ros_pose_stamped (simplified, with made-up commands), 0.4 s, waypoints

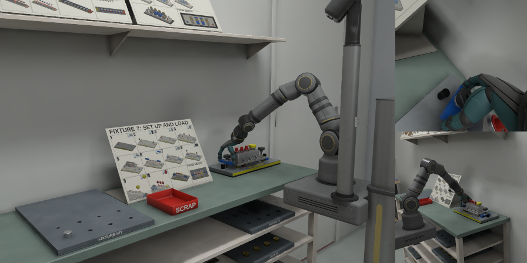R 544 121 56, 0 0 -100, 100 5 0, 74, tips 13 -3 104, 18 84 104, 3 84 105. Base. Camera -634 1307 463, 75 -64 -16, -65 -76 -1
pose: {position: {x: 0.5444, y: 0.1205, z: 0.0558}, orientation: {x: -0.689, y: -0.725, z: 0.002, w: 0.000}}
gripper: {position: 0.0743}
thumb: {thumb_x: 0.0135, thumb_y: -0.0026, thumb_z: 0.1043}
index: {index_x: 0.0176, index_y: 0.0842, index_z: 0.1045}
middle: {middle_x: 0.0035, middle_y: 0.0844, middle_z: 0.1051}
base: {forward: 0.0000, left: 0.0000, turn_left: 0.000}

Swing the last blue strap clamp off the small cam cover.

pose: {position: {x: 0.5446, y: 0.1208, z: 0.0408}, orientation: {x: -0.688, y: -0.725, z: 0.001, w: 0.000}}
gripper: {position: 0.0595}
thumb: {thumb_x: 0.0125, thumb_y: 0.0254, thumb_z: 0.1033}
index: {index_x: 0.0175, index_y: 0.0643, index_z: 0.1064}
middle: {middle_x: 0.0033, middle_y: 0.0761, middle_z: 0.1052}
base: {forward: 0.0003, left: -0.0002, turn_left: 0.001}
